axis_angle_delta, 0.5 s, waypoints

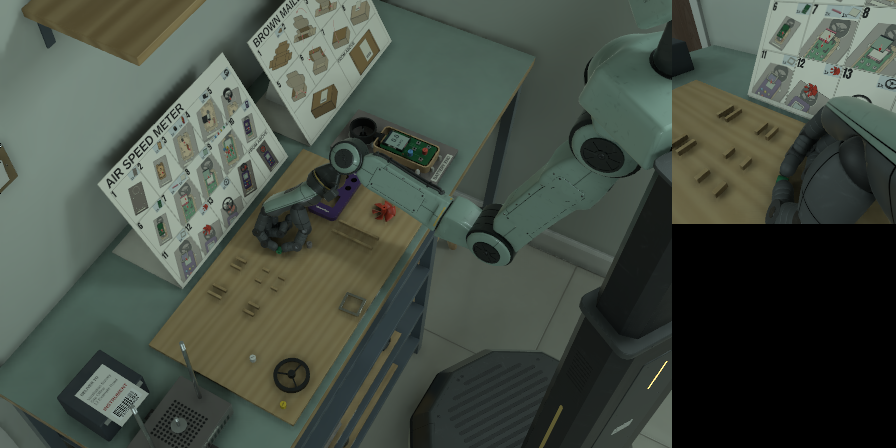R 468 430 796, -43 37 -82, 66 75 0, 0, tips 22 42 129, 25 67 131, 8 52 84, -13 49 74. Base. Camera -491 780 2288, 52 -27 -81, -47 -88 -1

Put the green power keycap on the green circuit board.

position: 0.0 0.0 0.8; rotation: -0.66 -0.75 0.00 27.1; thumb: 0.0 0.4 -0.2; index: 0.1 -0.3 -0.1; middle: 0.0 0.0 -0.3; ring: 0.0 0.1 -0.2
base: 0.0 0.0 0.0
